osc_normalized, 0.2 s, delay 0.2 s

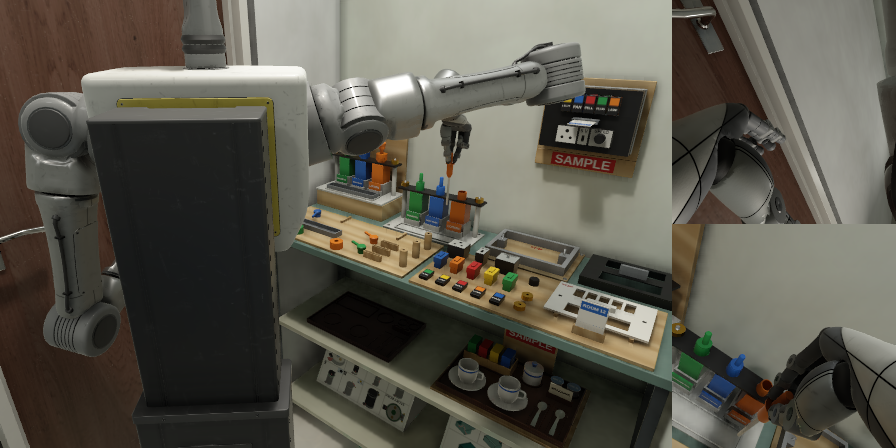R 570 -566 274, 0 0 -100, 74 -67 0, 4, tips 17 40 134, 26 60 135, 7 61 135, -11 45 66. L 205 317 441, -28 33 90, 0 -94 35, 104, tips 9 10 133, 25 -112 135, 6 -113 135, -11 -113 131. Base. Camera -701 -161 612, 92 -5 -39, -6 -100 0

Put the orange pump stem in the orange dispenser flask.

[0.136, -0.145, 0.064, -0.003, -0.012, 0.002, 1.00, 0.000, -0.006, 0.007, -0.003, 0.010, 0.007, 0.000, 0.006, 0.000, 0.000, -0.006, 0.015, 0.000, 0.000, 0.000, 0.000, 0.000, 0.000, -1.00, 0.000, 0.000, 0.000, 0.000, 0.000, 0.000, 0.000, 0.000, 0.000, 0.000, 0.000, 0.000, 0.000, 0.000, 0.000]
